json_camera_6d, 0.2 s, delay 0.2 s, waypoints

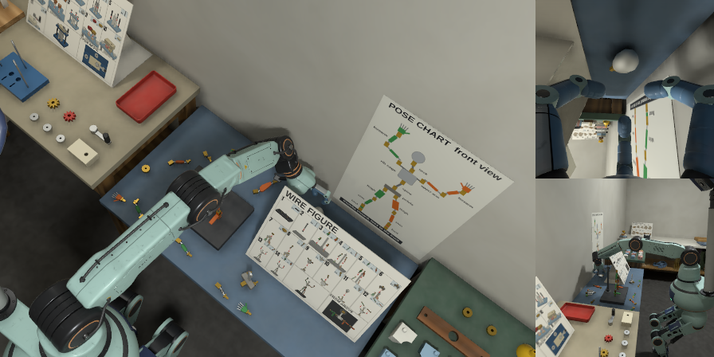R 154 76 1604, 50 64 58, 76 -65 6, 50, tips 0 -33 134, 29 17 134, -28 16 134. Base. Camera 2192, 9 -44 -89
{"arm": {"position": [0.154, 0.076, 1.604], "rotation": [-0.413, -0.416, 0.810, 0.761, -0.646, 0.056], "gripper": 0.050, "thumb": [0.000, -0.033, 0.134], "index": [0.029, 0.017, 0.134], "middle": [-0.028, 0.016, 0.134]}, "base": [0.000, 0.000, 0.000]}

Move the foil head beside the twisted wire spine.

{"arm": {"position": [0.159, 0.078, 1.608], "rotation": [-0.405, -0.413, 0.816, 0.754, -0.655, 0.043], "gripper": 0.050, "thumb": [0.000, -0.032, 0.134], "index": [0.028, 0.016, 0.134], "middle": [-0.028, 0.016, 0.134]}, "base": [0.000, 0.000, 0.000]}
